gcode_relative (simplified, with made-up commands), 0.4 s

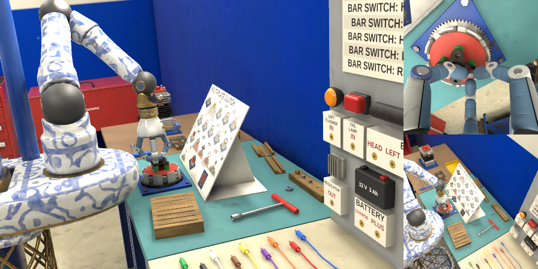R 300 169 883, 1 -1 -100, -91 -41 -1, 12, tips 0 -14 132, 11 7 132, -12 7 133. Base. Camera 104 -1188 1355, 24 93 -28, 96 -28 -9

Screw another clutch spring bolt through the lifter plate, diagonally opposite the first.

G91 G1 X-0.1 Y-0.7 Z0.0 A-0.5 B0.6 C38.7 S13.2
M100 (thumb) 0.0 -0.9 1.2
